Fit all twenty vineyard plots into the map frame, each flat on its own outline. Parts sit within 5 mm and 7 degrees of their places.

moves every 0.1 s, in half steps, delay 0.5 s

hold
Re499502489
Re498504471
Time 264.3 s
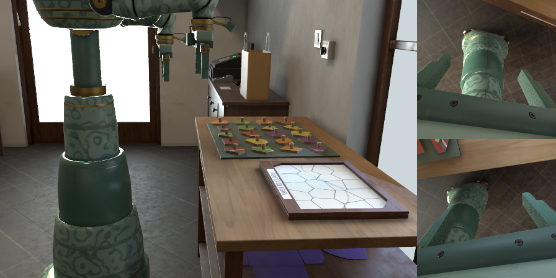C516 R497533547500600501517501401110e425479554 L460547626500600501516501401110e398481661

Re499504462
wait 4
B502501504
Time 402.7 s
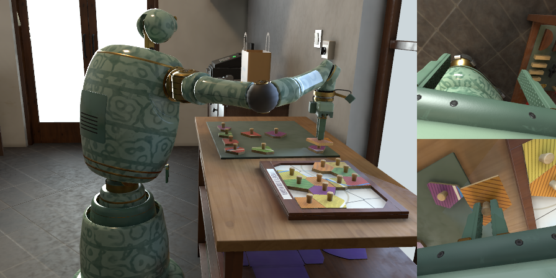C516 R599588570500600501492501400014e541545530 L435687711499600500600501490110e388623658

hold
hold
R498500501
hold
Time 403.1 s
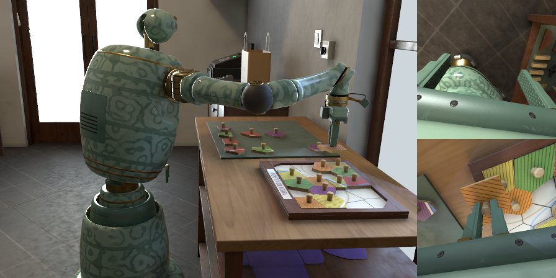C516 R603588553500600500495500400014e537545526 L435687711499600500600501490110e388623658

B497497500
B493491500
B488485501
B483479501
B478474501
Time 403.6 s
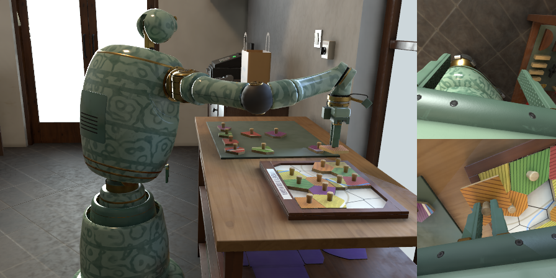C516 R604588552500600500496500400014e537545526 L435687711499600500600501490110e388623658

B475469501
B473466501
B471465501
B470464501
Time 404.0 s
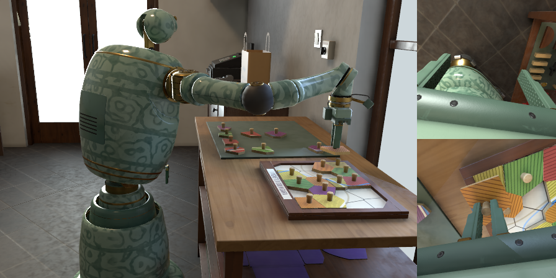C516 R604588548500600500496500400014e537545521 L435687707499600500600501490110e388623653

B470464501
B471464501
B473468501
B476471501
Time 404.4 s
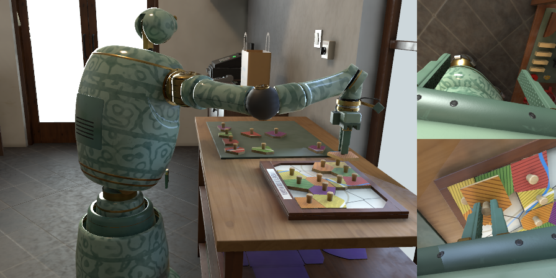C516 R606588532500600500496500400014e539545506 L437687691499600500600501491110e390623637

B480476501
B485481500
B490488500
B495494500
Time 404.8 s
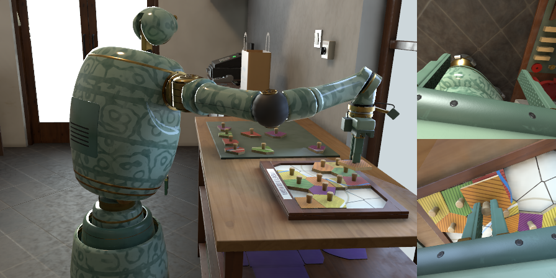C516 R608588513500600500496500400014e541545487 L438687671499600500600501491110e392623618

hold
hold
hold
hold
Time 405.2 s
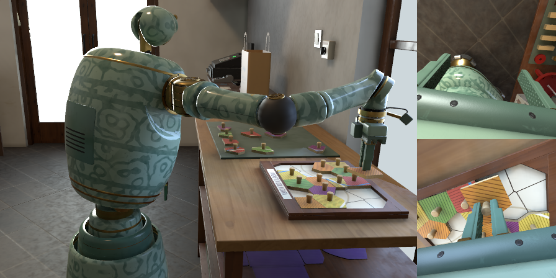C516 R609588500500600500497500400014e542545473 L439687658499600500600501491110e393623604

R497504495
R493510492
R491514489
R491514489502502499500
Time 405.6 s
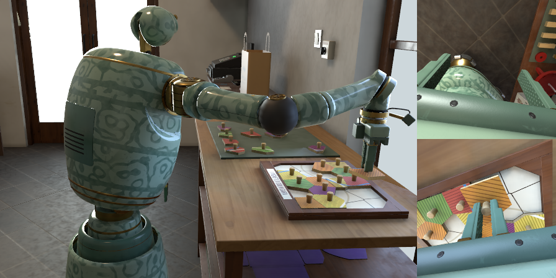C516 R609588498500600500497500400014e543545471 L440687656499600500600501491110e393623602

R496522493
R498530497
R499530498
R500524500
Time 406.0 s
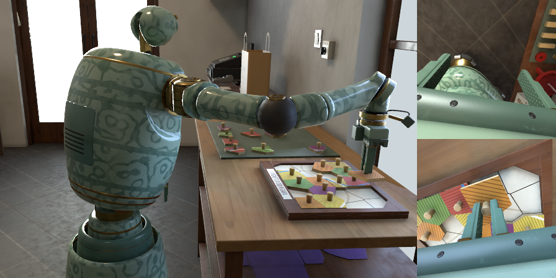C516 R609589497500600500497500400014e542545471 L440687656499600500600501491110e393623602

R498518501
R500514500
R501510502
R502508503
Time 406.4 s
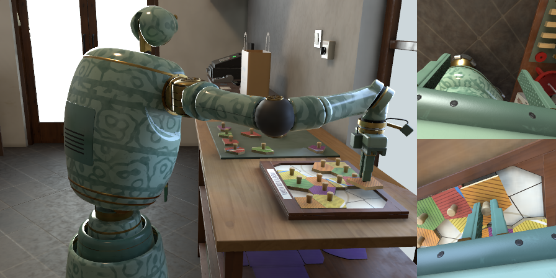C516 R608595496501600500496500400014e540546469 L440687656499600500600501491110e393623602

R500506504
R499504503
hold
R500500500
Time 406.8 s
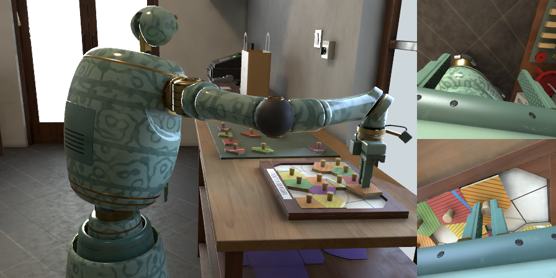C516 R608599496501600500496500400014e540546469 L440687656499600500600501491110e393623602

hold
hold
R500500500500500500522
hold
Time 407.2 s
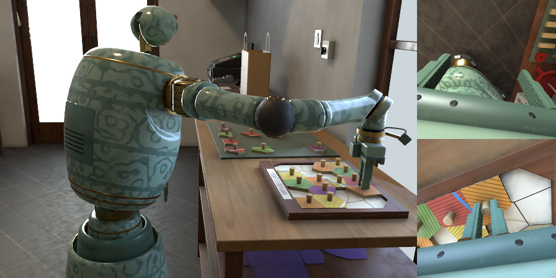C516 R608600497501600500496500400014e540546469 L440687656499600500600501491110e393623602

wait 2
R499492498
R499482498
R498472504500498500500
R499462514500496500500
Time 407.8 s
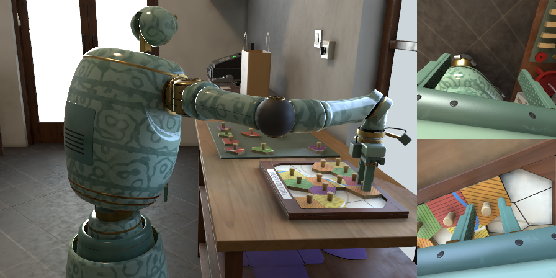C516 R608600497501600501496501400036e540546469 L440687656499600500600501491110e393623602

R500458532500490500500
R498464557500484500500
R495478581498476501500
R496490601498470501500
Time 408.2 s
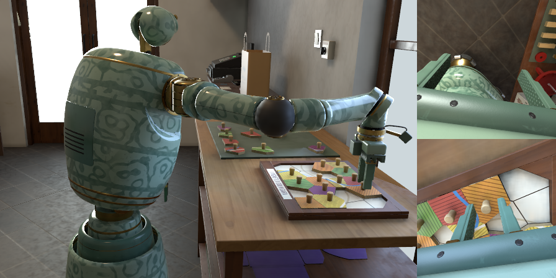C516 R608598497501600501496501400036e540546469 L440687656499600500600501491110e393623602

R496498615500466500500
R495500620500464500500
R493500621500464500500
R494498623501464502500
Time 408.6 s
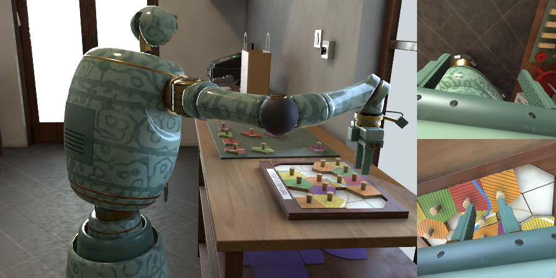C516 R608590505501600501505500400036e543545471 L440687656499600500600501491110e393623602

R496500622503464501500e543494572
R496500622502464499500
R495500620502464499500
R493508621500464500500
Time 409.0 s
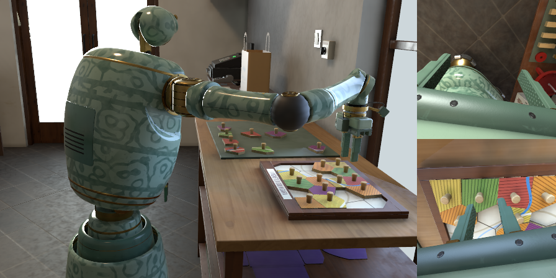C516 R607590529501600500529499404036e551545481 L440687656499600500600501491110e393623602

R493512621500464500500
R495512620502466499500
R494512611502468499500
R494514595502472499500
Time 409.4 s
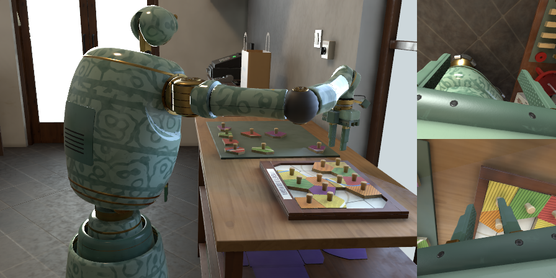C516 R606590555500600500553500415036e560544496 L440687656499600500600501491110e393623602

R497512571502478499500
R498508545502486499500
R499504523502492499500
R500500509
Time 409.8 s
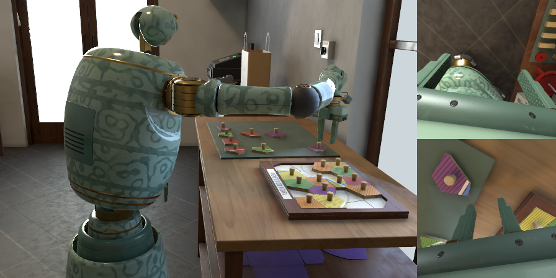C516 R605592581500600500573500432036e567545516 L440687656499600500600501491110e393623602

hold
hold
hold
R499506498
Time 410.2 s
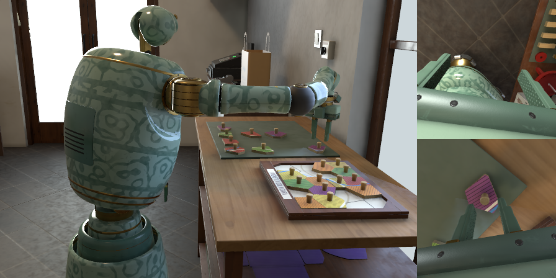C516 R604595594500600500582500443036e567547531 L440687656499600500600501491110e393623602

R499516498
R499524498
R500526500
R500522500
R500514500499500498464
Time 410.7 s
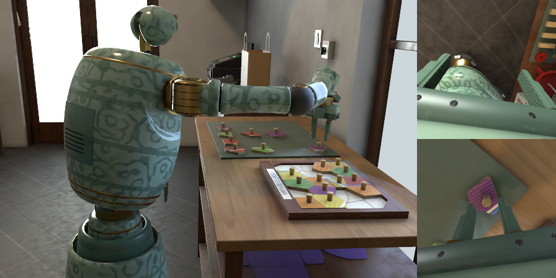C516 R604595595500600501583500444036e567547532 L440687656499600500600501491110e393623602

R499506498
hold
hold
R500498500
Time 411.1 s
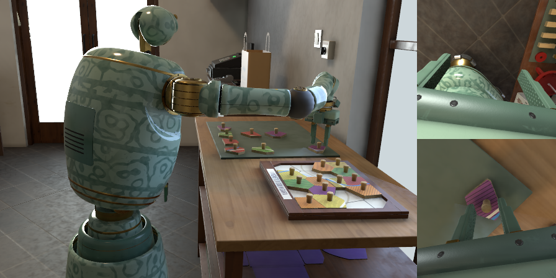C516 R604600595500600501583501444036e567550532 L440687656499600500600501491110e393623602

R500486500
R499472498
R497452490500502500500
R496442477500508500500
R493448456500516500500
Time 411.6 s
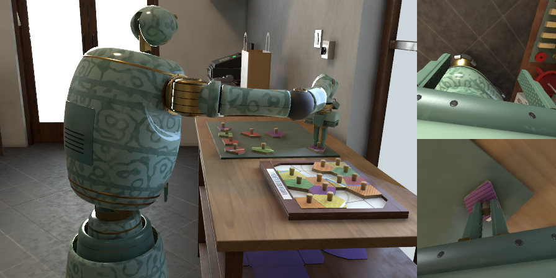C516 R604601595501600501583500444014e567551532 L440687656499600500600501491110e393623602

R489460433501524502500
R484478408501532502500
R482490388498538501500
R481498377498542501500
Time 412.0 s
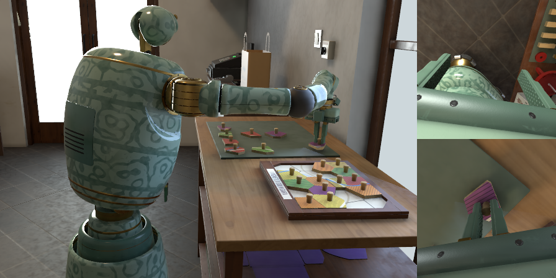C516 R604596594501600500582500443014e567548531 L440687656499600500600501491110e393623602

R479500374499544503500
R477500375499544503500
R478500377499544503500
R480502376500544500500
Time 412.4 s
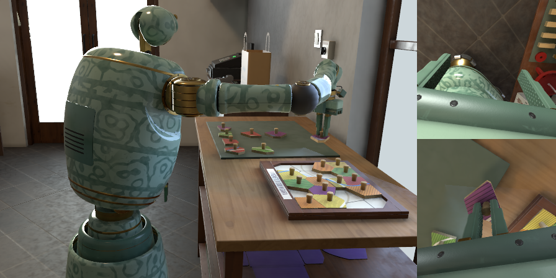C516 R602588581501600501572500431014e567544518 L440687656499600500600501491110e393623602

R480504380500544500500
R483504393498538501500
R484506412498530501500
R490510439498522501500
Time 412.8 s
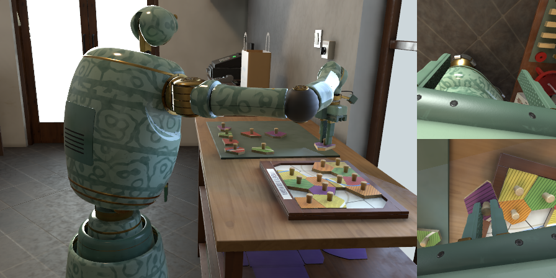C516 R598588556501600501547500412014e559544494 L440687656499600500600501491110e393623602

R493512460500514500500e480508477
R496510481500506500500
R499508494500502500500
R500506500
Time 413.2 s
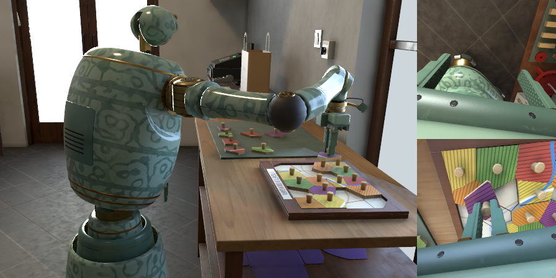C516 R594588531501600501519501402014e547545476 L440687656499600500600501491110e393623602

hold
R500502500
hold
hold
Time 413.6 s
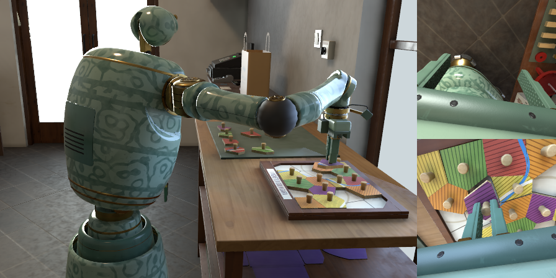C516 R593591522501600501508501400014e542546470 L440687656499600500600501491110e393623602

hold
R497508499
R496518500500502500500
R497522499
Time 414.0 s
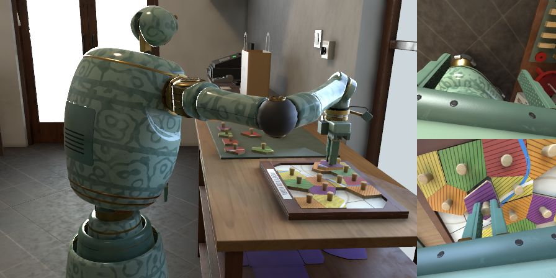C516 R593592522500600501508501400014e542546471 L440687656499600500600501491110e393623602

R498522501
R498518501
R500512500
R502510499
R502510499
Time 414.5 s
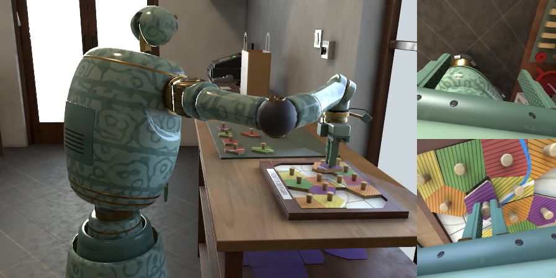C516 R592594522500600501507501400014e541546470 L440687656499600500600501491110e393623602

R502508499
R499506498
hold
hold
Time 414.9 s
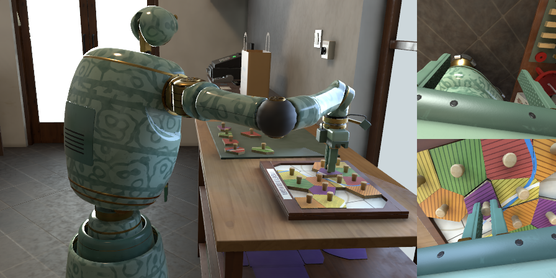C516 R592598522500600500507500400014e541546470 L440687656499600500600501491110e393623602

R500498500
hold
R500498500500498500522
hold
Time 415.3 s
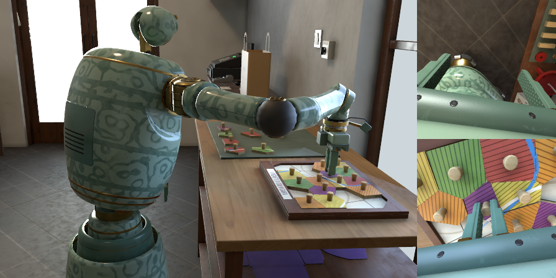C516 R593600522500600501507500400014e541547470 L440687656499600500600501491110e393623602

hold
hold
R500498500
R500490500
R498478501
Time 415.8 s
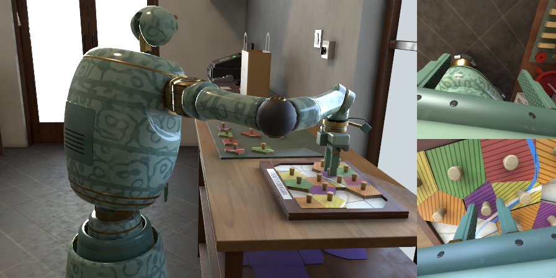C516 R593600522500600501508500400036e541547470 L440687656499600500600501491110e393623602

R495464507500498500500
R490458519500496500500
R484462541500490500500
R475472565500484500500
R465484589500478500500
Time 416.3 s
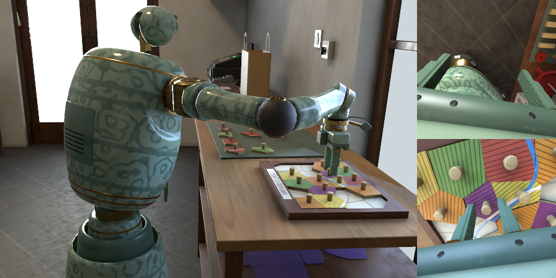C516 R593599522500600501508501400036e541546470 L440687656499600500600501491110e393623602

R459494606500474500500
R457498614500470500500
R456500617500470500500
R454500618500470500500e551490577
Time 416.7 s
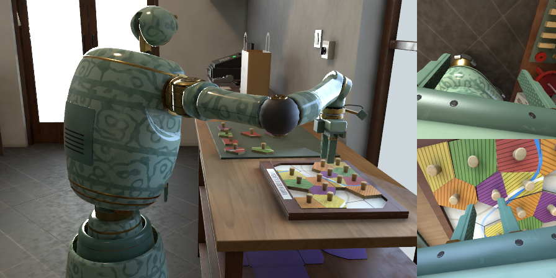C516 R590591528501600501513501401036e543546472 L440687656499600500600501491110e393623602

R453500616500472500500
R453496616502472499500
R453498616503470501500
R454500618501470502500
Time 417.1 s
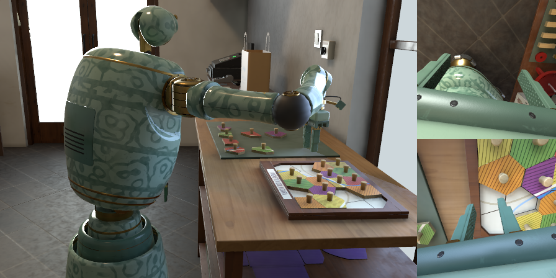C516 R582590550501600500532500405036e552545482 L440687656499600500600501491110e393623602

R454500618501470502500
R456500617502472499500
R456500617502472499500
R454504618503472501500
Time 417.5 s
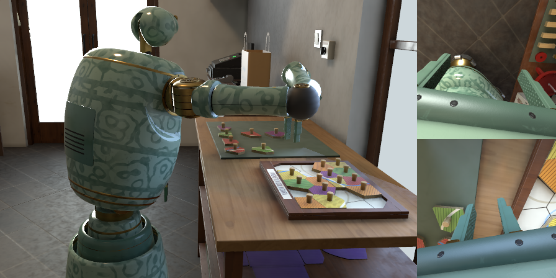C516 R572590575501600500551499414036e562543500 L440687656499600500600501491110e393623602

R454508618503470501500
R455510615502470499500
R458512612502472499500
R462514600502476499500
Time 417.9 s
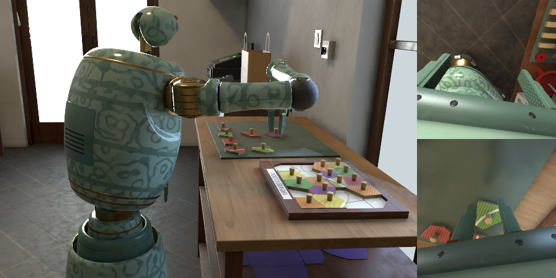C516 R563590600501600500568499427036e567542524 L440687656499600500600501491110e393623602

R469514582502480499500
R480510558502484499500
R489506534503490501500
R497504515
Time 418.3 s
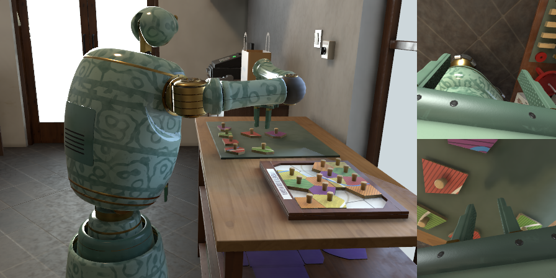C516 R553592624500600500582500443036e565542549 L440687656499600500600501491110e393623602

R500500504
hold
hold
R501508497
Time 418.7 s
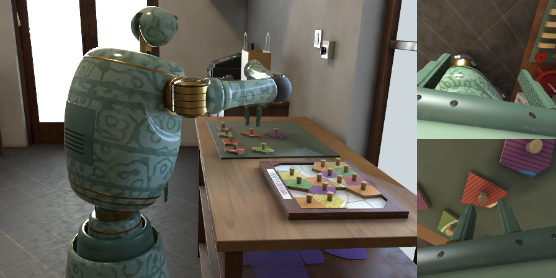C516 R546594640500600500589500455036e558545567 L440687656499600500600501491110e393623602

R501516497
R499524498
R500528500
R500524500
R500514500500500500464
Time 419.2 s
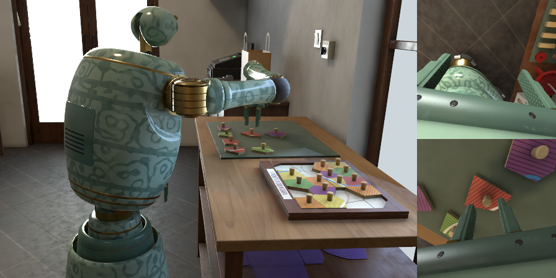C516 R546595641500600501590500455036e557546569 L440687656499600500600501491110e393623602

R499506498
hold
hold
R499498498
